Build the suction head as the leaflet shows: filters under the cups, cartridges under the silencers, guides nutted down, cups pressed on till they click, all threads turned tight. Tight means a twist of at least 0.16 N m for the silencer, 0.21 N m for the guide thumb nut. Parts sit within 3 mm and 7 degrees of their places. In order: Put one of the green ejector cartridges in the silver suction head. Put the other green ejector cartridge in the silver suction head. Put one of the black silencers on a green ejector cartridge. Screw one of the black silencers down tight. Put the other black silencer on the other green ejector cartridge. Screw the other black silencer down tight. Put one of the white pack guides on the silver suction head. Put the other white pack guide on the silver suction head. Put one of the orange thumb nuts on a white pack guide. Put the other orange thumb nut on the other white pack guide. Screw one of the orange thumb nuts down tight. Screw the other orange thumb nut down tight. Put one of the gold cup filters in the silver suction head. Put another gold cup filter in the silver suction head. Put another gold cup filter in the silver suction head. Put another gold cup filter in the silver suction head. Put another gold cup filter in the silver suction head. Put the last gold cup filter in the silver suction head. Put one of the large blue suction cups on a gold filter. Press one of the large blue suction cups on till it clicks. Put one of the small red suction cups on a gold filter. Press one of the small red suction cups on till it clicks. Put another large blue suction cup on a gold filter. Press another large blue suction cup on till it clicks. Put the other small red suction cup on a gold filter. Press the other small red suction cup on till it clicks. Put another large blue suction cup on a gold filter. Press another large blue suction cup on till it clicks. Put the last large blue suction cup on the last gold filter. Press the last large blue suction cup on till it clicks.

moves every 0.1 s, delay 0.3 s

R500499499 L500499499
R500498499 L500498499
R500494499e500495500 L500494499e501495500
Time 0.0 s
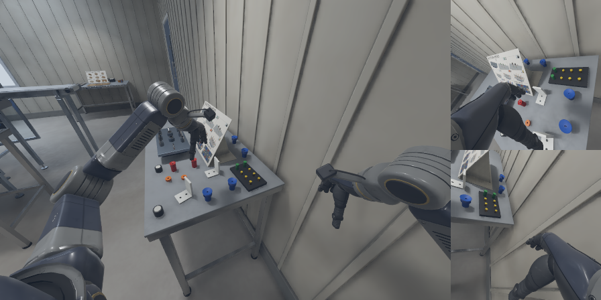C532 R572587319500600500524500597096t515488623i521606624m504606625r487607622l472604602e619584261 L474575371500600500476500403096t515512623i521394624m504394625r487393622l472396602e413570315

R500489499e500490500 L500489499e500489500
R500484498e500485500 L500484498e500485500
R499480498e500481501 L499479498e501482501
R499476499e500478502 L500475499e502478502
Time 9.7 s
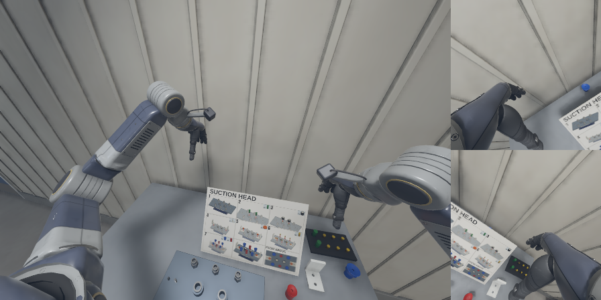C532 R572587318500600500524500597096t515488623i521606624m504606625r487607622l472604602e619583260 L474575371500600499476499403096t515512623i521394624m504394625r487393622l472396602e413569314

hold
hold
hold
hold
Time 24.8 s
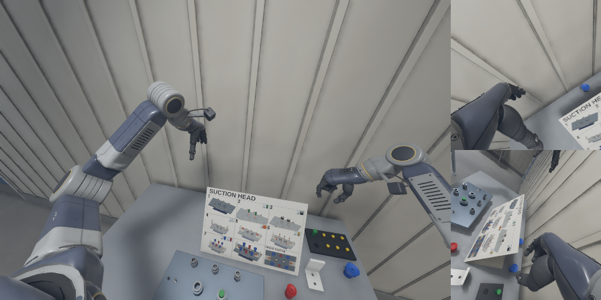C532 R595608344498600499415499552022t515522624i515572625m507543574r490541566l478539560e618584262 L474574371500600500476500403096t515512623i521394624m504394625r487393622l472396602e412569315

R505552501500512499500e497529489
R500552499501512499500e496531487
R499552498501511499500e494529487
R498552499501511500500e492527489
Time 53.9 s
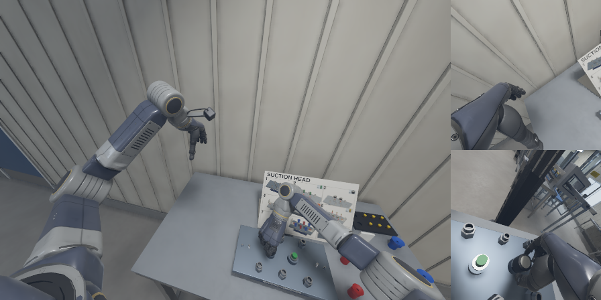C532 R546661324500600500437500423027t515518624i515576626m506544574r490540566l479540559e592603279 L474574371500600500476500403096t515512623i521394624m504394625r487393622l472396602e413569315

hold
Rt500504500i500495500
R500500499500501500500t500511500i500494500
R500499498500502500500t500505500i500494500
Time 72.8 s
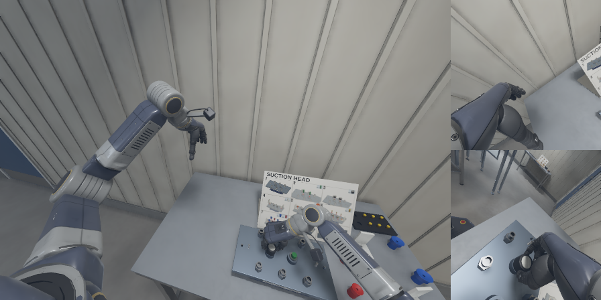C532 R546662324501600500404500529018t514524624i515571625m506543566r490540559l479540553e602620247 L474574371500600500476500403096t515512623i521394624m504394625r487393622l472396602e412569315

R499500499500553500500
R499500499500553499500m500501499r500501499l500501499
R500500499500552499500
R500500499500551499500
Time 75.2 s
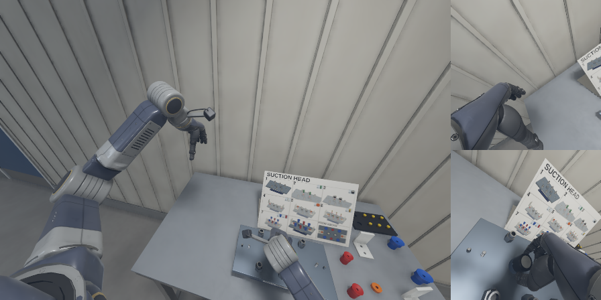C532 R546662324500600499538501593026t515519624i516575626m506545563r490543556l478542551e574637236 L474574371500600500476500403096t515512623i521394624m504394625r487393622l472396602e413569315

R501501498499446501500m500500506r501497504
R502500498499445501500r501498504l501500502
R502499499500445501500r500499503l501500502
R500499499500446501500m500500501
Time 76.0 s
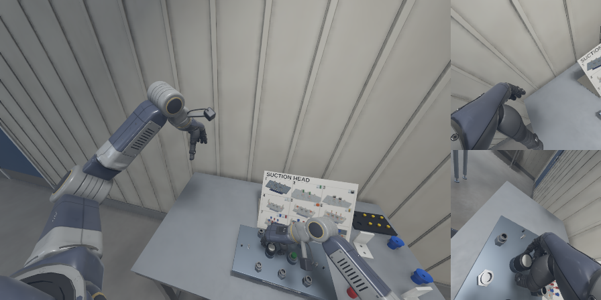C532 R546662324501600500404501526027t515518624i515576626m506544574r490539565l479539559e602617253 L474574371500600500476500403096t515512623i521394624m504394625r487393622l472396602e412569315

R500498499500458501500
R499498499500480501500
hold
hold
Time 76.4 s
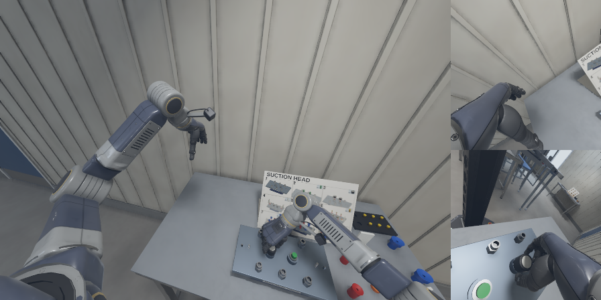C532 R546662324500600500414500448027t515518624i515576626m506543574r490540566l479539559e597606273 L474574371500600500476500403096t515512623i521394624m504394625r487393622l472396602e412569315

hold
R501500499
hold
R501501499
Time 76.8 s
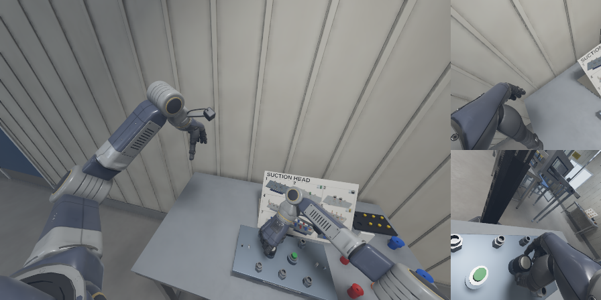C532 R546662324499600500420500440027t515518624i515576626m506543574r490540566l479539559e596605274 L474574371500600500476500403096t515512623i521394624m504394625r487393622l472396602e412569315

hold
hold
hold
Rt500509500i500491500
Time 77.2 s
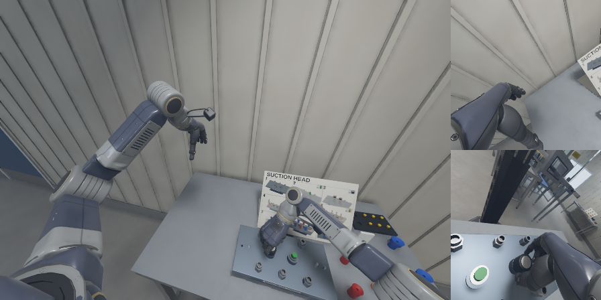C532 R546662324500600500420500440027t515518624i515576626m506543574r490540566l479539559e596605274 L474574371500600500476500403096t515512623i521394624m504394625r487393622l472396602e413569315

R500500499500501500500t500504499i500496499
Rt501514497i502486497m500500498r500500499l500500499
R501499499500502500500t501522494i503477493m500500497r500500497l500500497
R501499499500503500500t502530490i504470489m500500497
R501499499500507500500m500500497r500500497l501500497
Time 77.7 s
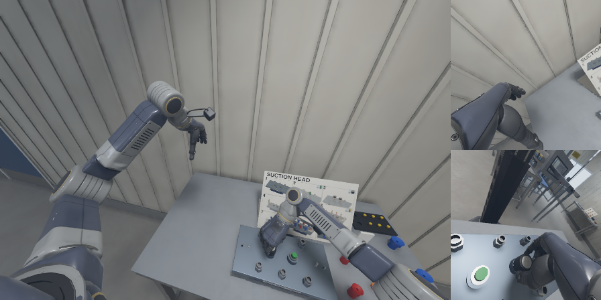C532 R546662324500600500419500441021t515522624i515572625m506543574r490540566l479539559e596606274 L474574371500600500476500403096t515512623i521394624m504394625r487393622l472396602e413569315

R500499499500523500500t503529490i505470489m500500497r500500497l501501498e511509481
R500499499500541499500m500500497l501501498
R501499499501549500500m500500497r500500497l500500498
R501499499501550500500m500500497l500500498e508524452
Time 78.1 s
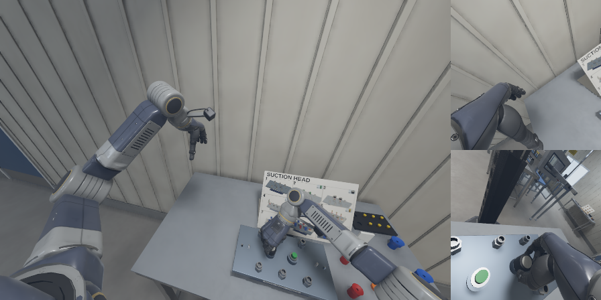C532 R547662324500600500414500450017t515525624i514570625m506544570r490540562l479539556e599608270 L474574371500600500476500403096t515512623i521394624m504394625r487393622l472396602e413569315

R501499499500550500500m500500497r500501497l500500498
R501500499500550500500
R501500499500550500500m500501498l500501498
R501499499500550500500m500501498r499501499
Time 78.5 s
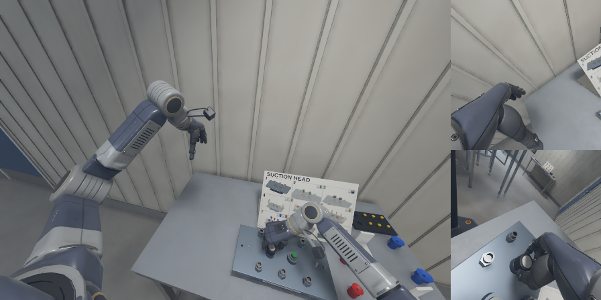C532 R546662324500600500402500520017t515525624i514570625m507544566r491540559l479540553e602618249 L474574371500600500476500403096t515512623i521394624m504394625r487393622l472396602e413569315

R501499499500550500500
R501499500500550499500
R501499500500550499500r500501499l500501500
R502499499500548499500
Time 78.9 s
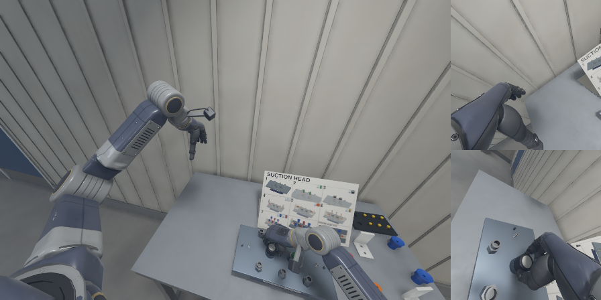C532 R546662324499600500443500582018t515525624i514570625m507545563r490542557l479541551e591631233 L474574371500600500476500403096t515512623i521394624m504394625r487393622l472396602e413569315

R502499499500539499500
R503499499500530499500e495500514
R504499499500526499500
R504499499500524499500t509529490
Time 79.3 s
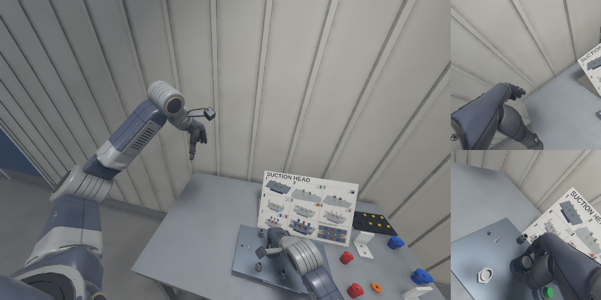C532 R546662324499600500512500599018t513525624i515570625m507545563r490542556l478542551e574638231 L474574371500600500476500403096t515512623i521394624m504394625r487393622l472396602e413569315

R504498498500519499500
R504498498500513499500t511530490
R504499498500509499500
R504499498500509500500t513530490i503471490
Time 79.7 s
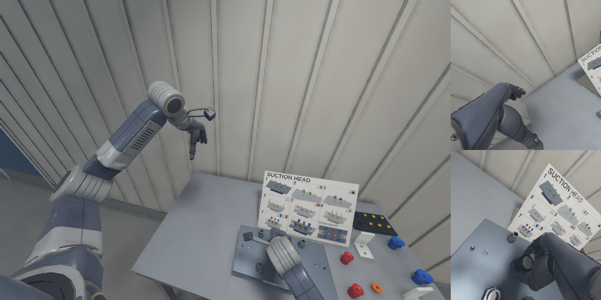C532 R546662324499600500547500588018t509525623i516570625m507545563r490542556l478542551e574637237 L474574371500600500476500403096t515512623i521394624m504394625r487393622l472396602e413569315

R504498497499510500500
R504498497499509499500t516530490
R501500499500498500500
Rt517531489
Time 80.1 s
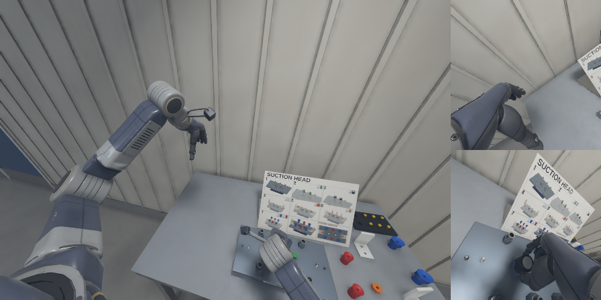C532 R546662324499600501559500581017t508525623i518569625m507545563r490542556l478542551e574636241 L474574371500600500476500403096t515512623i521394624m504394625r487393622l472396602e413569315

hold
Rt518531489i501472489
R501500498500501500500
Rt513521495i500480494
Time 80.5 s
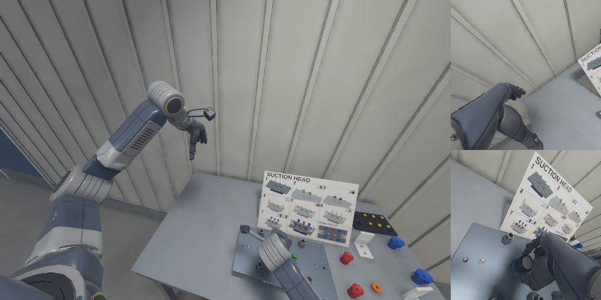C532 R546662325499600501558500582018t508524623i518569626m507545563r490542556l478542551e573637240 L474574371500600500476500403096t515512623i521394624m504394625r487393622l472396602e413569315

Rt503505499i501495499
Rt495499499i501501500
Rt496498499i501503500
Rt497497500i501503500
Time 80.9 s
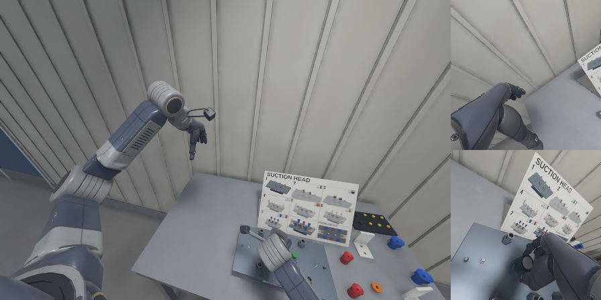C532 R546662325499600501558499582018t513524624i517569625m507545563r490542556l478542551e573637240 L474575371500600500476500403096t515512623i521394624m504394625r487393622l472396602e413569315

Rt499494500i500505500m500500501r500500501l500500501
R501496499t502489501i498512500m500499505r500500503l501498503
R500486499t504492501i497508500m500498507r500499503l501497504
R500474499500498500500t504496501m500499507r500498506l500499504
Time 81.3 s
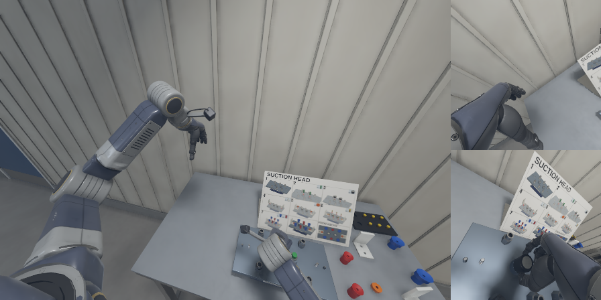C532 R546662324499600501559499581024t509520624i519573626m507545563r490542556l478542551e573637240 L474574371500600500476500403096t515512623i521394624m504394625r487393622l472396602e413569315

R501462499500491500500t503500500i498500500m500500506l500499503
R504455497500484500500r500500504e517490517
R512454492500482500500r500500502l500500502e520490511
R520459486500482500500t501500500r500500502e519492501
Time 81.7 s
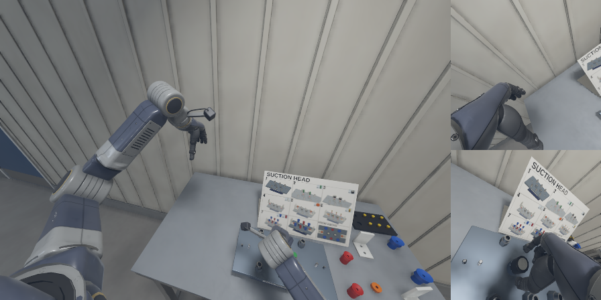C532 R546654325499600501556500583036t513512625i516582626m507543571r490541562l478540555e576635245 L474574371500600500476500403096t515512623i521394624m504394625r487393622l472396602e413569315

R529468481500482500500m500500501r500500502l501500502
R536477477500481500500
R540484475499481500500r500500501
R542489475500482500500l500500501
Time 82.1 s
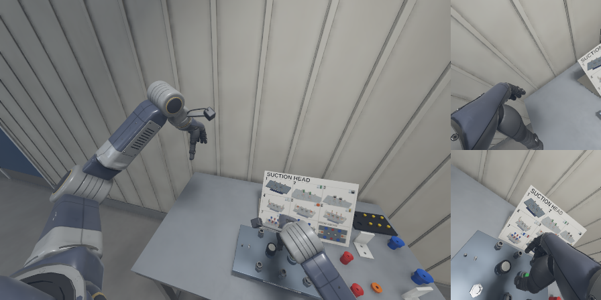C532 R551637322499600501535499594035t514512624i515581626m507543573r490541564l478540558e582632247 L474574371500600500476500403096t515512623i521394624m504394625r487393622l472396602e413569315

R542495475500482500500
R542501476499482499500
R543508478499482499500e500500476
R542514479500481500500e500499478
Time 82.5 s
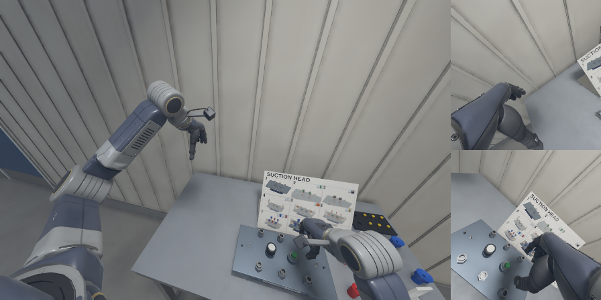C532 R570629311499600501504499600035t515512624i515581626m507543574r490541566l479539559e585634231 L474574371500600500476500403096t515512623i521394624m504394625r487393622l472396602e413569315

R541518480500481500500
R540521481500482499500
R539524481500482499500
R535528480500482500500
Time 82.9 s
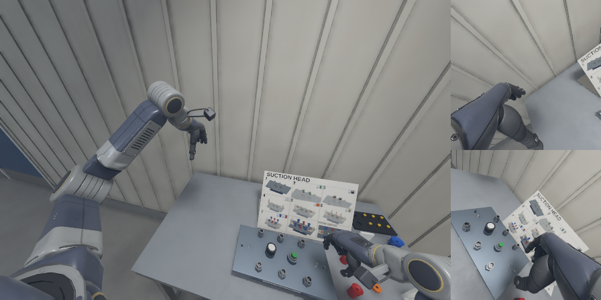C532 R589633301499600501476499597035t515512624i515581626m507543574r490541566l479539560e584634221 L474574371500600500476500403096t515512623i521394624m504394625r487393622l472396602e413569315

R528533479500482500500
R518538478500481499500
R508542479499481499500
R502544480500482499500e493502493
